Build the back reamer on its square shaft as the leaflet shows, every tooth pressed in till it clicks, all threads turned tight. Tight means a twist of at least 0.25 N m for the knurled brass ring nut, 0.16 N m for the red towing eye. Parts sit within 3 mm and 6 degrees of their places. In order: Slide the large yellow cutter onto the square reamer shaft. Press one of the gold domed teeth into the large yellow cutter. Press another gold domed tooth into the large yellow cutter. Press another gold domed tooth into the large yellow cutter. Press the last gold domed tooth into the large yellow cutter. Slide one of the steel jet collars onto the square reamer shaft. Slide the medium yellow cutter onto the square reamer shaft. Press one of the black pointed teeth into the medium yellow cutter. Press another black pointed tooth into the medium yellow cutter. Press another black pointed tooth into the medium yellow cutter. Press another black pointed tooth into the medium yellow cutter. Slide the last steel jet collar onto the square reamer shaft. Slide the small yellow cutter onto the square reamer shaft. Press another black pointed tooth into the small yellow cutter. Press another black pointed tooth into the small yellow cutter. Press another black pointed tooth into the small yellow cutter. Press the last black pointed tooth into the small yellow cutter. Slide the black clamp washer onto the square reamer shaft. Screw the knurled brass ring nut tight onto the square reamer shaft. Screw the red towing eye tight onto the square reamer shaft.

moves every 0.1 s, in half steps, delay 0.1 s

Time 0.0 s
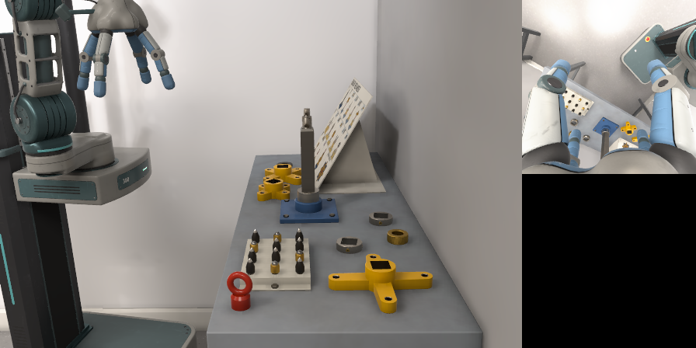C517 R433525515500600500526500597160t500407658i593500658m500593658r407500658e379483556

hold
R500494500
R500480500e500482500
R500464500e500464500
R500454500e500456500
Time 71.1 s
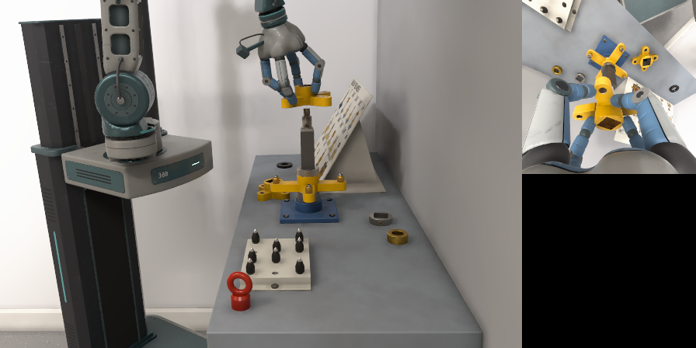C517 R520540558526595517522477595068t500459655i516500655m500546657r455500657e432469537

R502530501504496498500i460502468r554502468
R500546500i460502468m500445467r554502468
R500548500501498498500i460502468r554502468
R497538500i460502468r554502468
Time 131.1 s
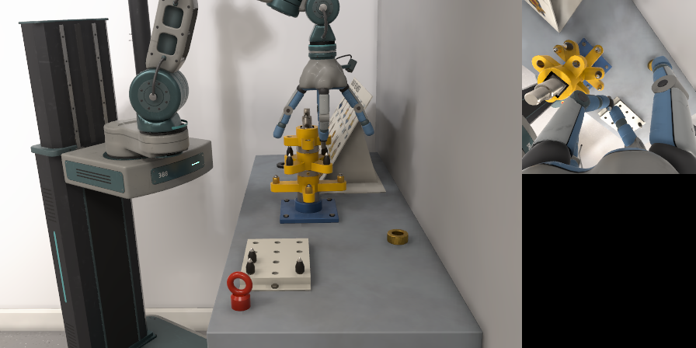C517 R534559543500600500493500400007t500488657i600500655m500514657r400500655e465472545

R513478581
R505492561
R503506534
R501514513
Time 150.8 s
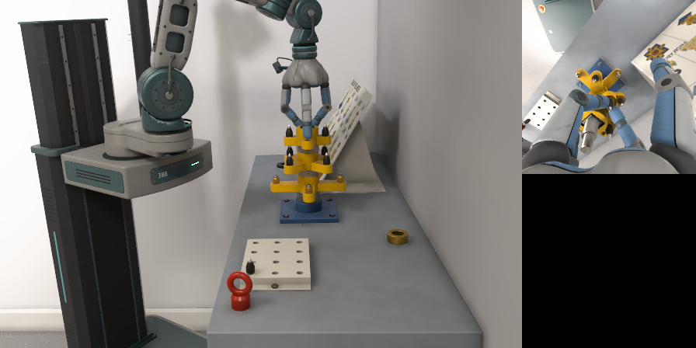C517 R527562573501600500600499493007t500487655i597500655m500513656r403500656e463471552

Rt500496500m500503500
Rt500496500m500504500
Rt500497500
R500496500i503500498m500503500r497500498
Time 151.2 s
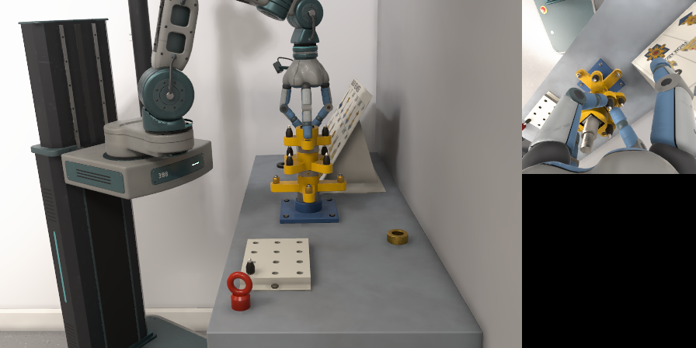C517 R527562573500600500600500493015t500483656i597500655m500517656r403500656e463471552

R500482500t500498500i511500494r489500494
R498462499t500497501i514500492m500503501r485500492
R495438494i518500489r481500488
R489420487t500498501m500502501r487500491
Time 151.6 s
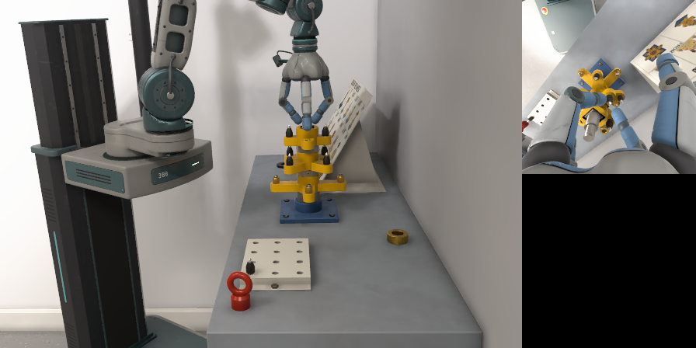C517 R527556573500600500600500493021t500480656i608500650m500520657r392500650e461471552

R476422465500506500500i509500494r489500491
R462436440500512500500t500499501i507500495m500501500r493500494
R451468418499514502500i506500495
R448502408499514502500i505500496
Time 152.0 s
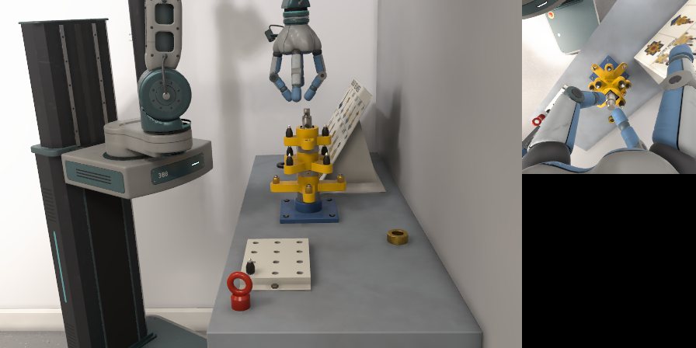C517 R521541563501600500599499488024t500479657i621500641m500521657r379500640e452469548

R452526406499514502500r498500499
R456538407500514500500
R461548407500514500500r499500499
R462552409499514502500
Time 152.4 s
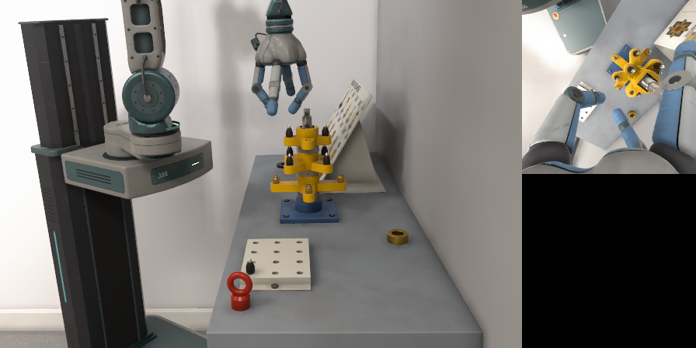C517 R511547543501600500597499477024t500478658i624500638m500522657r376500638e440469542

R466556411499514502500
R467558412500512500500
R470560412500512500500
R472560413498512499500
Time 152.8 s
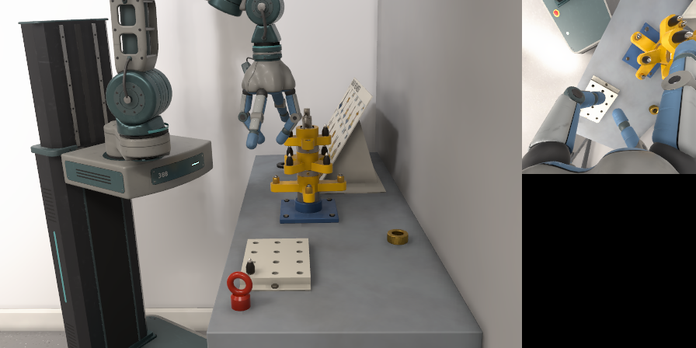C517 R503560524500600501595500468024t500478658i624500638m500522657r376500638e437469539

R474562412497510500500
R476564414497510500500
R478566415498512499500
R478566415498512499500
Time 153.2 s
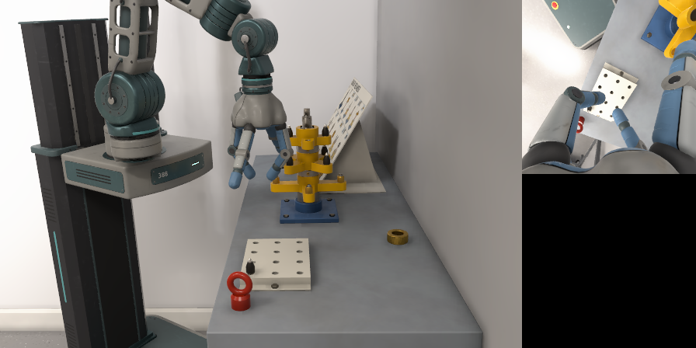C517 R498574505500600500592500461024t500478658i624500638m500522657r376500638e442470532

R480566414498510499500
R483568414498510499500
R485570418498512499500
R488568425498510499500e528540437
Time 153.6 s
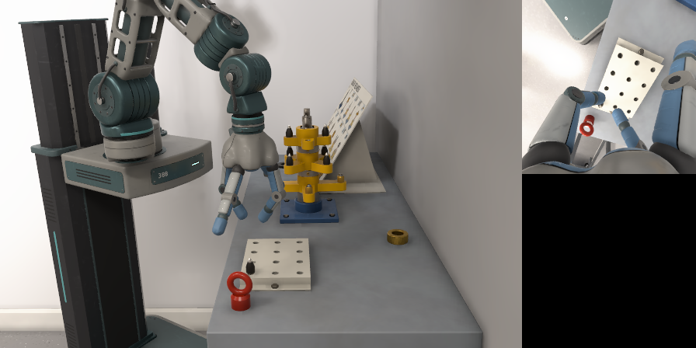C517 R493588487500600501588500453024t500478658i624500638m500522657r376500638e449475521

R494562444497508500500e522538449
R496554465
R502544484498502499500
R501536496t500505500m500496500
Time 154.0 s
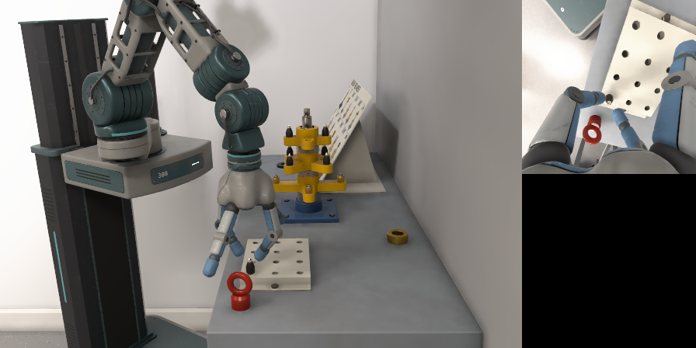C517 R491601476500600500586501449024t500478658i624500638m500522657r376500638e454483510

R500522500
R502508501t500505500m500496500
Rt500505500m500496500
Rt500505500m500496500
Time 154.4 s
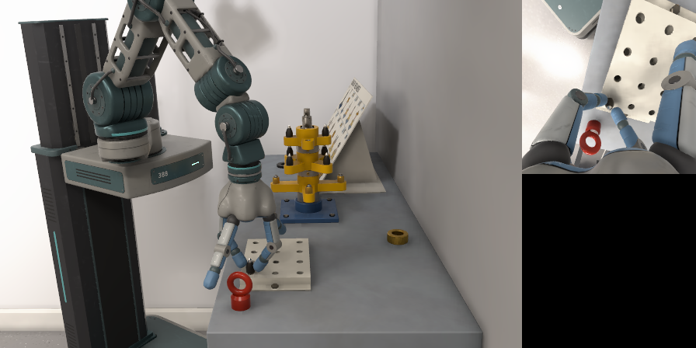C517 R491605476500600500586500449015t500484658i624500638m500518657r376500638e456485507

Rt500506500m500496500
Rt500502499m500499499
Rt500508495i498500502m500488493r502500502
Rt500514490i495500505m500477486r505500504
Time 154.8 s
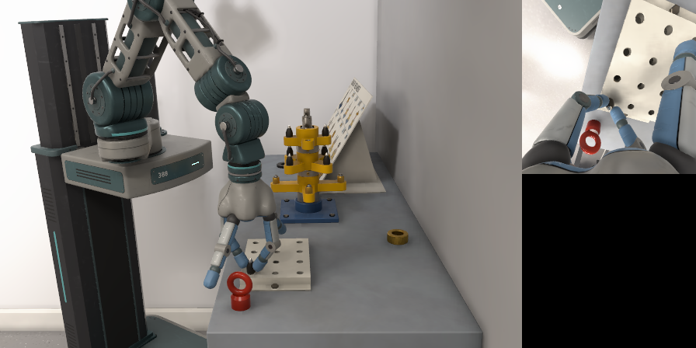C517 R491605476500600500586500449011t500487658i624500638m500517658r376500638e456485507

Rt500518488i493500506m500471481r507500506
Ri493500506r507500506
R500492500t500516491i493500506r507500505
R500476500i493500505r507500505
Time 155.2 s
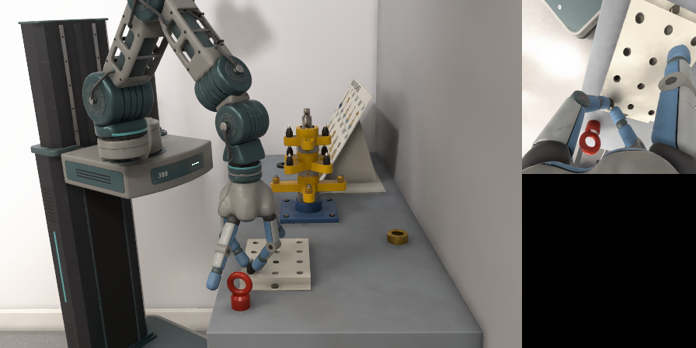C517 R492605476500600500586500449006t500489656i617500644m500515656r383500644e456485507

R500462503i494500505r507500505
R504450505i495500504r507500505
R514440518i494500504r507500505
R528430533i498500501r507500504
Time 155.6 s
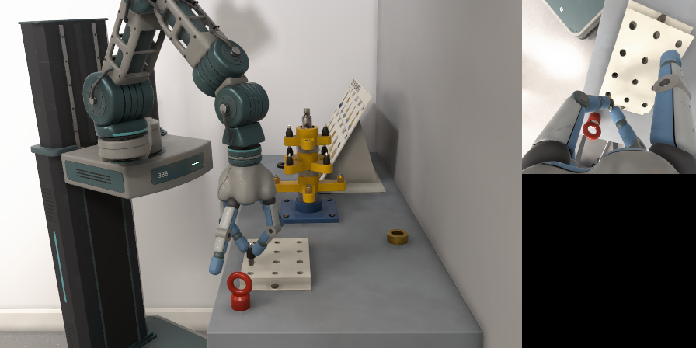C517 R492596477500600500586500449006t500489656i610500649m500514656r391500650e453482510

R539424548
R547426558i498500501r502500501
R552432567i496500502r503500501
R555438574502498501500i495500503r504500502
